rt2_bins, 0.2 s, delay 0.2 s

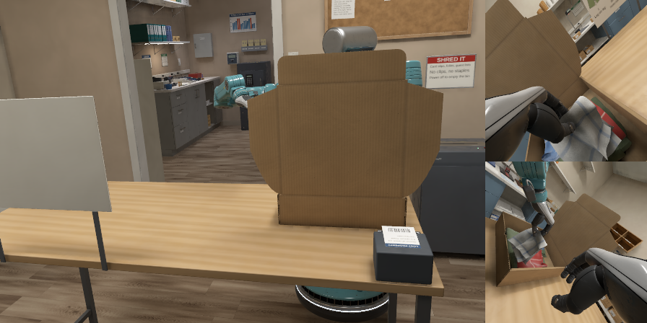R 374 -311 242, 21 16 -96, 76 59 26, 36, tips 15 22 124, 21 72 125, 4 72 125. L 428 -73 187, 14 0 -99, -99 1 -14, 0, tips 16 -43 122, 20 -57 125, 4 -55 124. Base. Camera 1844 25 536, -93 -25 -27, -24 97 -7

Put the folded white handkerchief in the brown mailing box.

0 128 128 128 128 128 128 160 128 128 128 128 128 128 128 128 128 137 128 122 128 129 129 255 128 128 128 128 128 128 128 128 128 128 128 128
